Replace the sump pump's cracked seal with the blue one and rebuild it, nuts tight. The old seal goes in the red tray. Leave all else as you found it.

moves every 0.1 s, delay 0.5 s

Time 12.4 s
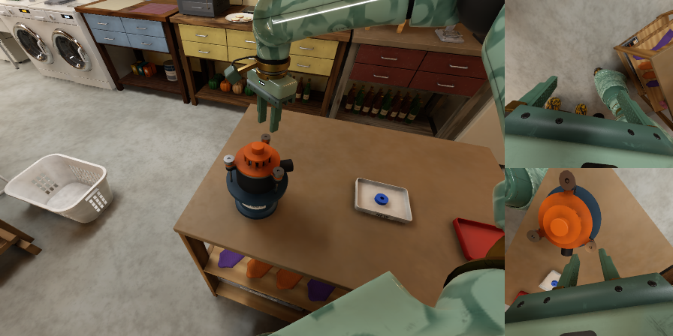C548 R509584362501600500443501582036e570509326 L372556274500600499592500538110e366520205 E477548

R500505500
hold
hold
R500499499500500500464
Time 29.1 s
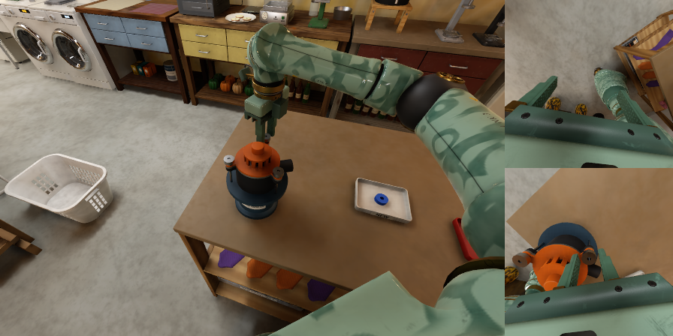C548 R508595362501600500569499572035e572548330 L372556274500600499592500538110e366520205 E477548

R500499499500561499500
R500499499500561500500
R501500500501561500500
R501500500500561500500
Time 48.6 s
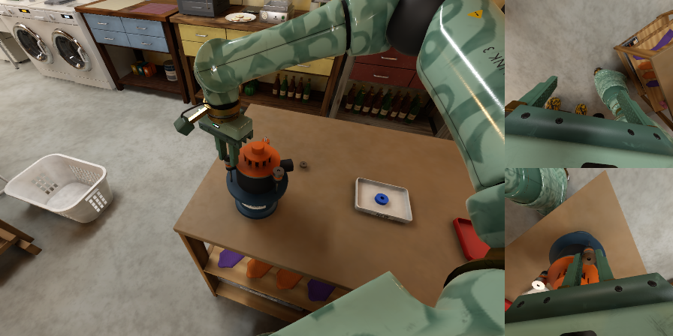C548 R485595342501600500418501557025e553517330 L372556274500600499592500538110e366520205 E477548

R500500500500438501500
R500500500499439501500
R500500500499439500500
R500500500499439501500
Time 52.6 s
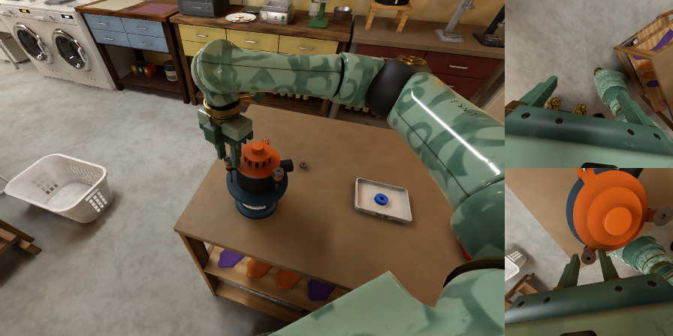C548 R485595342501600501571500430035e557543333 L372556274500600499592500538110e366520205 E477548

R501499500500560499500
R501499500500560499500
R500499499500561500500
R499499499500561500500
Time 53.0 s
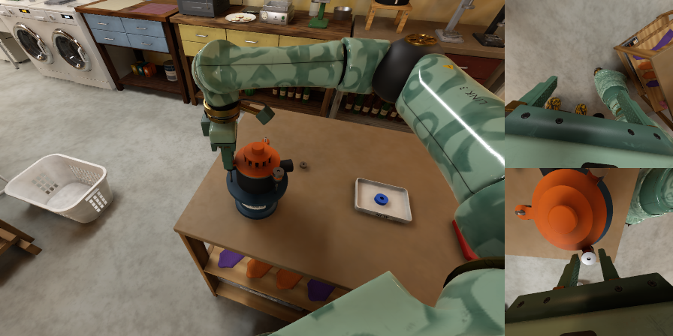C548 R485595342501600501489501401035e557536333 L372556274500600499592500538110e366520205 E477548

R500500499500561500500
R500500500500560500500
R500499500500555500500
R500499500500546500477
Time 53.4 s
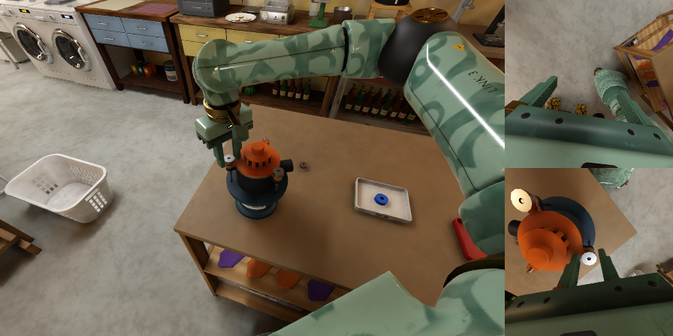C548 R485595342501600500416501446035e556528333 L372556274500600499592500538110e366520205 E477548

R501499499500527500500
R500499500500510500500
hold
R500499500500496500500
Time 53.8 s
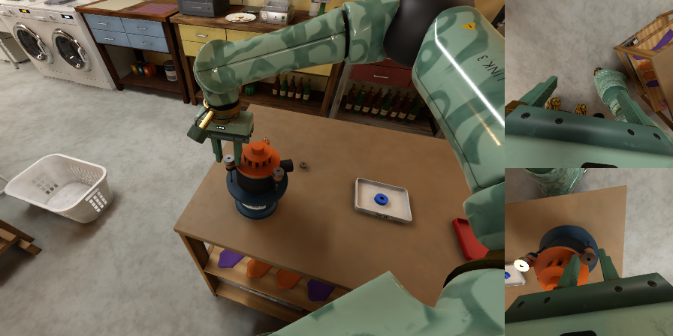C548 R485595342501600500405501531035e554521331 L372556274500600499592500538110e366520205 E477548

R500499499500480500500
R500499499500463500500
R500499499500450500500
R500499500500442500500
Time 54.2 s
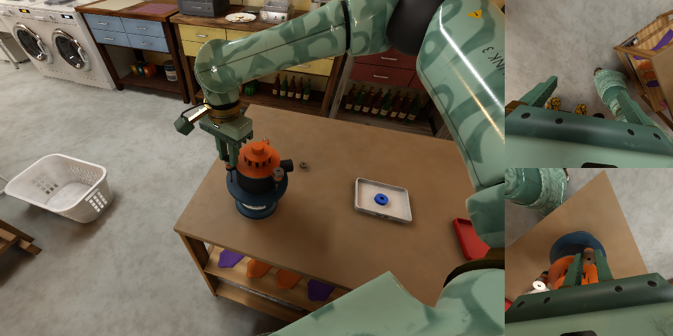C548 R485595342501600500421501562023e553517330 L372556274500600499592500538110e366520205 E477548

R500499500500440501500
R500499500500439501500
R500499500500439501500
R500499500500439501500
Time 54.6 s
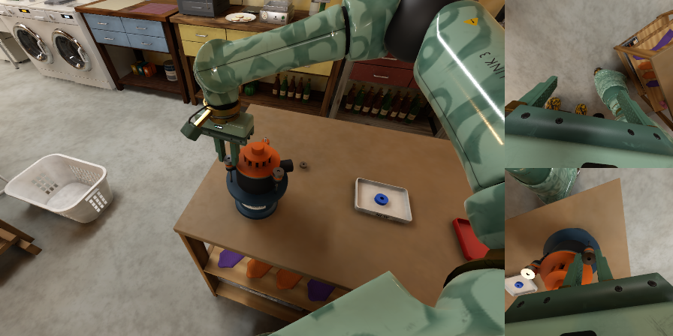C548 R485595342501600500404501529023e554519331 L372556274500600499592500538110e366520205 E477548

R500499499500439501500
R500499499499439501500
R500499499499439501500
R500499499499439500500
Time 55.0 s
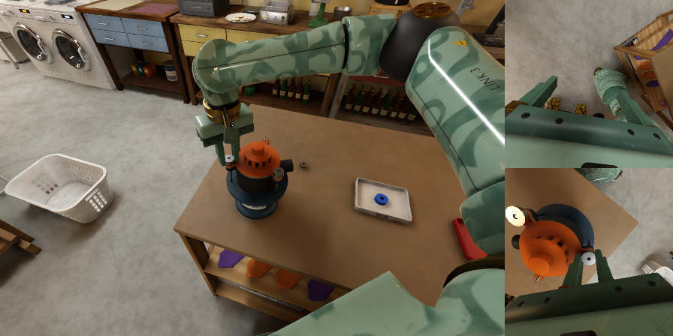C548 R486595342502600500417501444023e556527332 L372556274500600499592500538110e366520205 E477548

R500499499499439500500
R500499499499439501500
R500499499499439501500
R500500499499439500500
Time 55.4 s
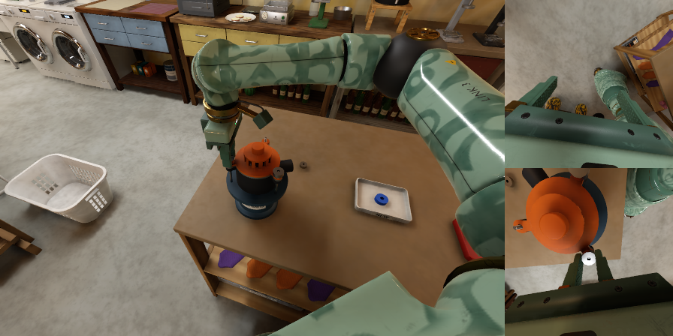C548 R485595342501600501492501400023e557534333 L372556274500600499592500538110e366520205 E477548

R500500499500439500500
R501500499499439500500e498520498
R501500499499439500500
R501500499499439500500
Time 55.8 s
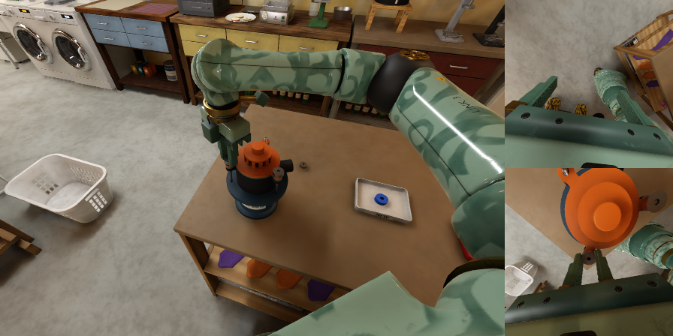C548 R485595342501600500573499432023e557541333 L372556274500600499592500538110e366520205 E477548

R501500499500439501500
R501500499499440501500
R501500499499445500500e495517496
R501500499499454500511
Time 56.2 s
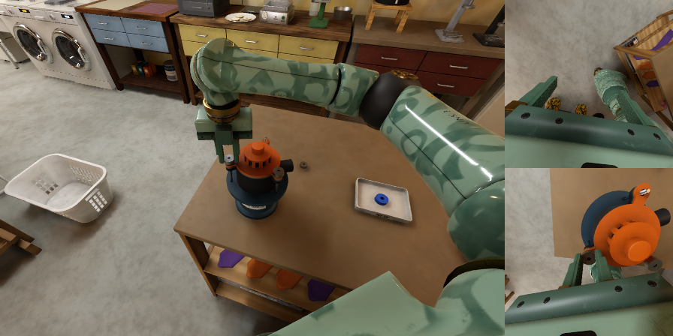C548 R485594342501600500599499515023e557548332 L372556274501600499592500538110e367520205 E477548

R501500499500472500500
R501500499500490500500
hold
hold
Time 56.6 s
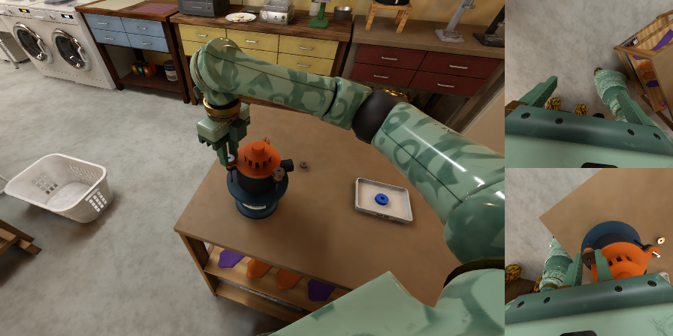C548 R485594342501600500551499586023e555555331 L372556274501600499592500538110e367520205 E477548

hold
hold
R500499500500519500500
R500499500500539500500
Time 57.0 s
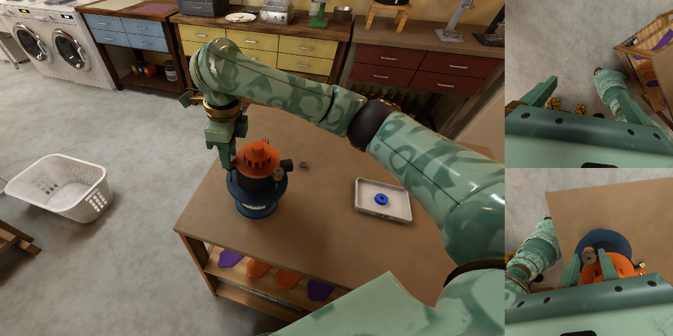C548 R485594342501600500519499598034e554559330 L372556274500600499592500538110e366520205 E477548

R501500500500551500500e505487503
R500500499500557500500
R500499499501560500500
R500499500501561500500
R500499500500561500500
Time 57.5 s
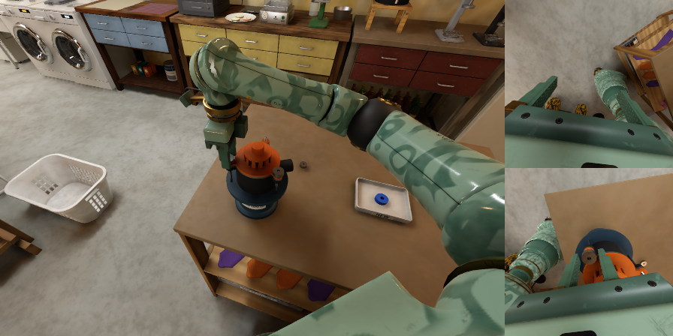C548 R485594342501600500530499595034e554558330 L372556274500600499592500538110e366520205 E477548

R500499500500561500500e502486502
R501499499500561500500
R501500499500561500500
R500499500500561500500
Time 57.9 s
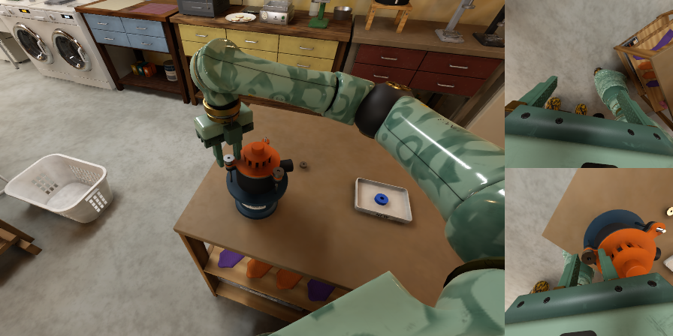C548 R485595342501600500590499544034e556551332 L372556274500600499592500538110e366520205 E477548

R500499500500561500500
R500499499500561500500
R500499499500561500500
R500499500500561500500
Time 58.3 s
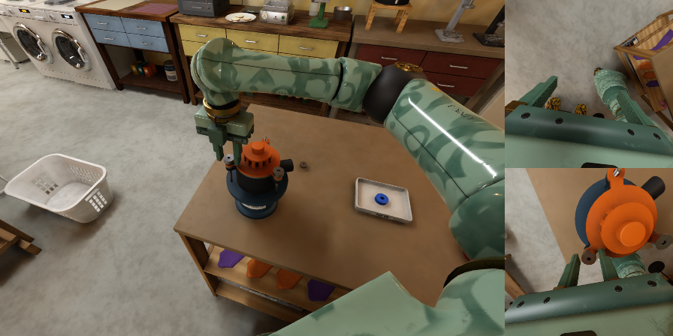C548 R485594342501600501590499457034e557544333 L372556274500600499592500538110e366520205 E477548

R500499500500560500500
R500500499500561500500
R500499499500561500500
R500499500500561500500
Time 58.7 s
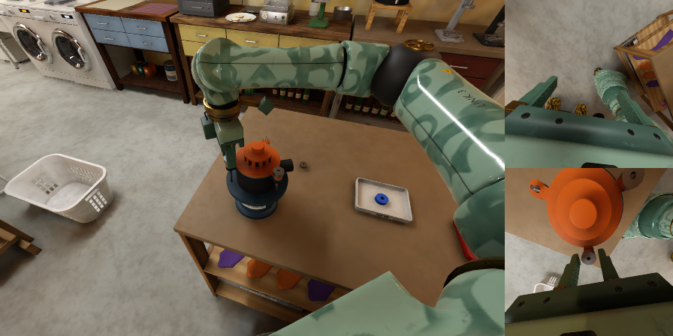C548 R485594342501600501523500403034e557536333 L372556274500600499592500538110e366520205 E477548

R500499500500561500500
R500499499500561500500
R501499499500560500500e498486497
R501500500500554500500
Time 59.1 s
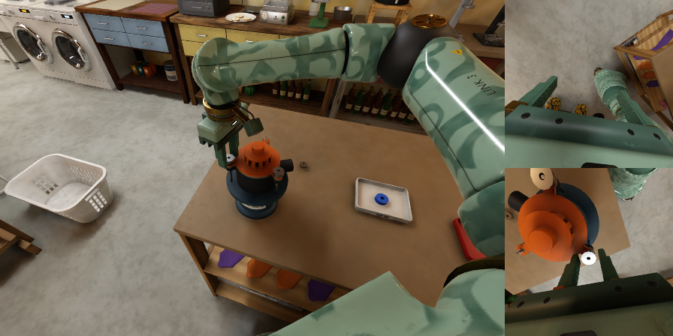C548 R485594342501600501438501422034e556529333 L372556274500600499592500538110e366520205 E477548

R500500500500545500478
R500499500500527500500
R500499500500510500500
hold
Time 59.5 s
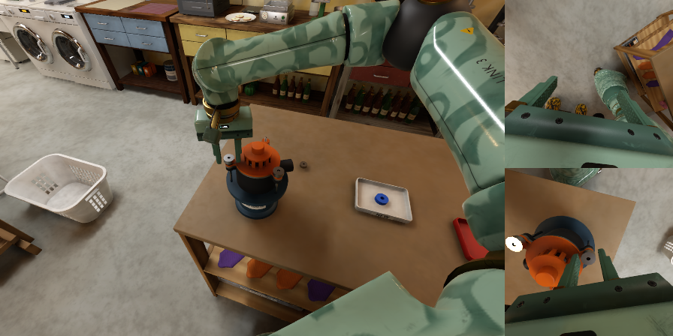C548 R485594342501600500400501500034e555521331 L372556274500600499592500538110e366520205 E477548

R500499500500497500500
R500499499500483500500
R500499499500466500500
R500499499500453501500
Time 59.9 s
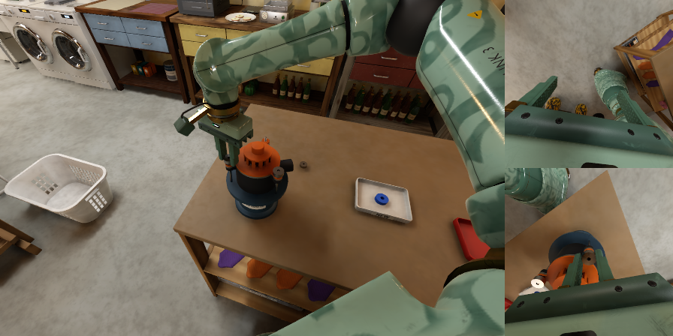C548 R485594342501600500420501560024e553517330 L372556274500600499592500538110e366520205 E477548

R500499500499446501500
R500499500500444500500
R500499500500443500500
R500499500500443500500
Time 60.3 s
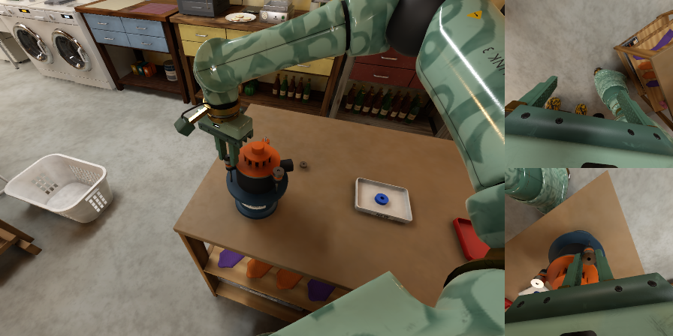C548 R485594342501600500415501553024e554518330 L372556274500600499592500538110e366520205 E477548

R500499500500443501500
R500499499500443501500
R500499499500443500500
R500499499499443500500
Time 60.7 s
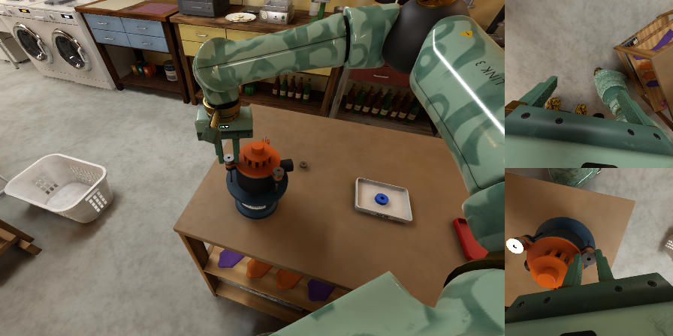C548 R485594342501600500402501481024e555524332 L372555274500600499592500538110e366520205 E477548

R500499499499443501500
R500499499499443501500
R501499499499443500500
R501499499499443500500
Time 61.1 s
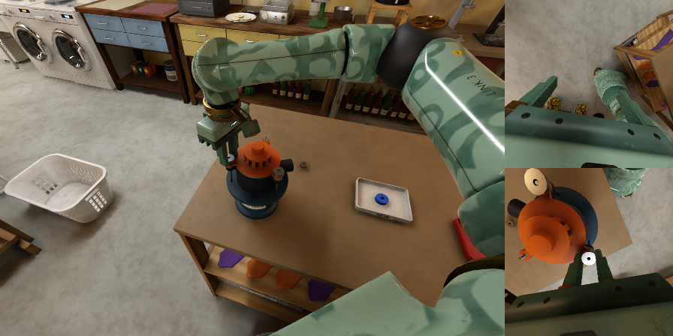C548 R485594342501600501449501414023e557531333 L372556274500600499592500538110e366520205 E477548

R501499499499443501500
R501499499499443501500
R501499499500443500500
R501499499500443500500
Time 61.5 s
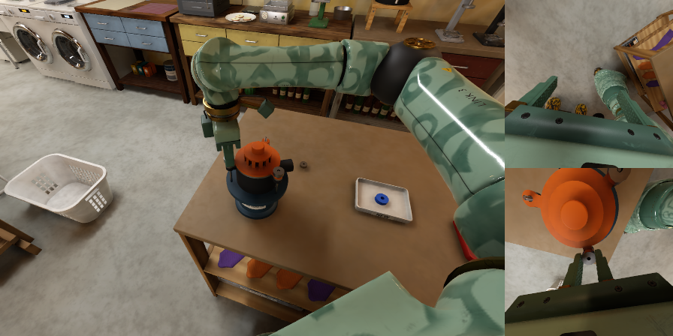C548 R485594342501600501520500402023e557538333 L372556274500600499592500538110e367520205 E477548

R501499499499443500500
R501499499500443500500
R500500499500443500500
R500500500500443500500e495519496
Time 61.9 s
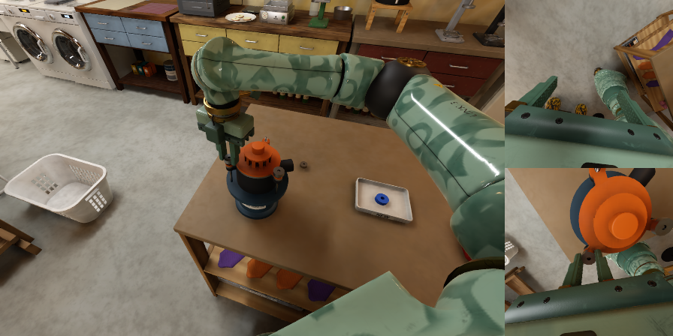C548 R485594342501600500591499459023e557544333 L372556274501600499592500538110e367520205 E477548

R501500500499443500500
R501500499499443500500
R501500499500447500500
R501499500500464500500
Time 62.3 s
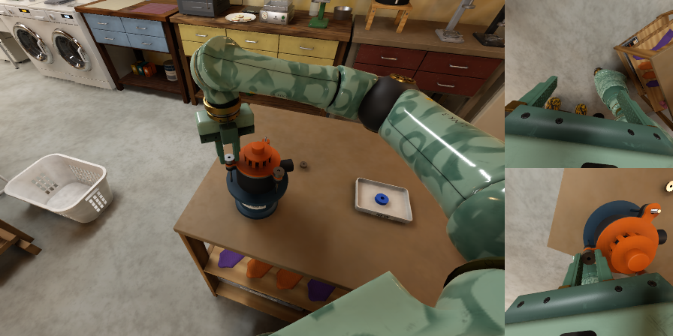C548 R485594342501600500592499540023e556550332 L372556274500600499592500538110e367520205 E477548

R501498500500482500500e500497501
R501497499500493500500
R501497499
hold
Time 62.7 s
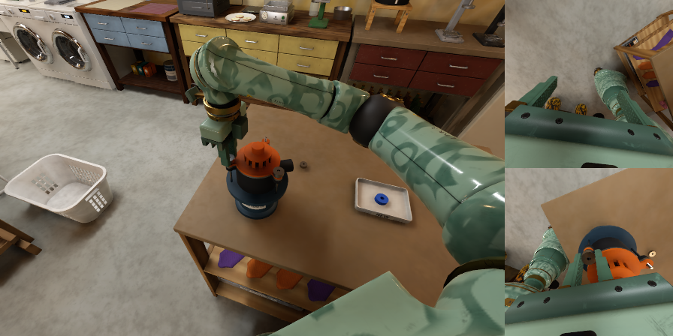C548 R485594342501600500531500595023e554558330 L372556274500600499592500538110e367520205 E477548

hold
hold
R500496500
R500491500500501500500
